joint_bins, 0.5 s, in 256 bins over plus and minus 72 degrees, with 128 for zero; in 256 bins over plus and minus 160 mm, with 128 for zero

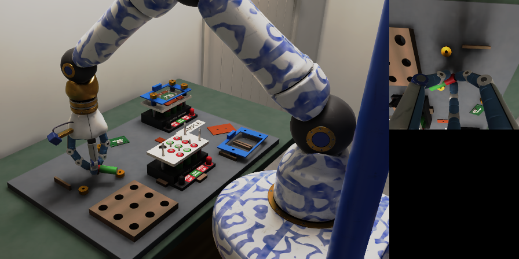R joints -20 40 -4 94 3 47 42, 539 145 64, -1 0 -100, 89 -46 0, 14, tips 0 -17 146, 9 5 143, -15 8 146. Torso joints 516. Base. Camera -161 666 630, 53 -70 -48, -79 -61 2

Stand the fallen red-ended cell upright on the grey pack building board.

127 118 127 124 127 142 129 0 128 128 128 127 128 128 129 127 127 128 128 128 128
